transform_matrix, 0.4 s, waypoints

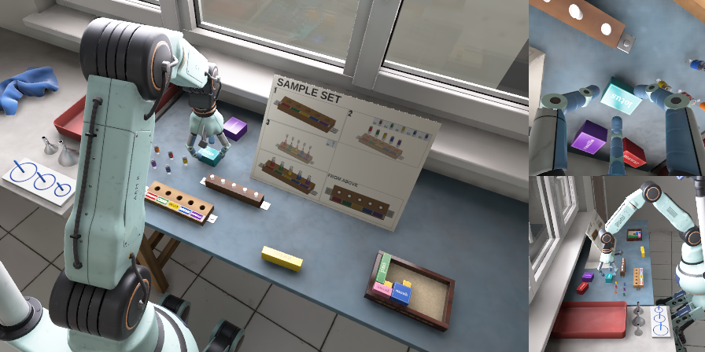R 464 108 50, 0 0 -100, 8 100 0, 58, tips 0 -37 147, 32 18 146, -32 19 146. Base. Camera -130 -317 830, 57 24 -78, 41 -91 2
matrix: -0.996 0.085 -0.003 0.464 0.085 0.996 -0.005 0.108 0.003 -0.005 -1.000 0.050; gripper: 0.058; thumb: 0.000 -0.037 0.147; index: 0.032 0.018 0.146; middle: -0.032 0.019 0.146
base: 0.000 0.000 0.000

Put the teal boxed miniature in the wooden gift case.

matrix: -0.996 0.084 -0.003 0.464 0.084 0.996 -0.005 0.108 0.002 -0.005 -1.000 0.038
